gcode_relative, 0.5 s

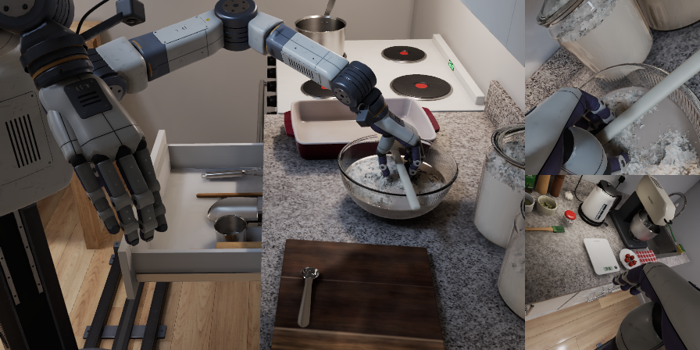R 625 -11 550, 0 0 -100, 100 0 0, 96, tips 15 -12 123, 21 106 124, 4 106 125, -13 107 122, -28 104 102. L 509 667 235, 0 0 -100, -73 -68 0, 30, tips 15 -25 124, 21 -70 125, 4 -70 125, -12 -69 122, -27 -71 109. Base. Camera 1110 -230 908, -64 55 -54, 66 75 -2

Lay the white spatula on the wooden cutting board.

T2 G91 G1 X0.0 Y0.0 Z0.0 A0.0 B0.0 C0.0 S15.6
T2 M100 (thumb) 0.2 -5.9 0.0
T2 M100 (index) 0.0 6.6 0.1
T2 M100 (middle) 0.0 6.6 0.0
T2 M100 (ring) 0.0 8.3 0.1
T2 M100 (little) -0.2 8.3 0.1
